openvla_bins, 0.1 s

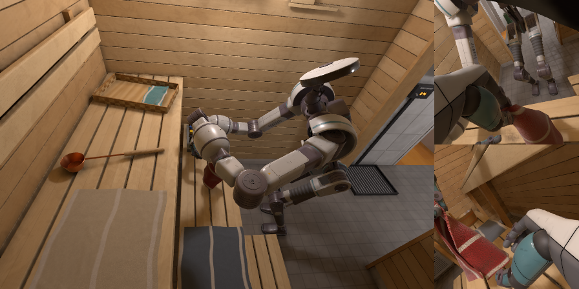R -80 59 1420, 56 82 -7, -71 44 -55, 48, tips 21 23 153, 29 92 155, 6 92 155. L -5 21 1248, -11 71 70, -90 22 -36, 0, tips 21 -47 154, 30 -66 156, 6 -64 153. Base. Camera 1230, 11 -71 -69

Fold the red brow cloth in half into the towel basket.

133 129 128 124 130 126 87 128 129 128 128 126 128 128 126 128 128 128 128 128 128 128 0 128 128 128 128 128 128 128 128 128 128 128 128
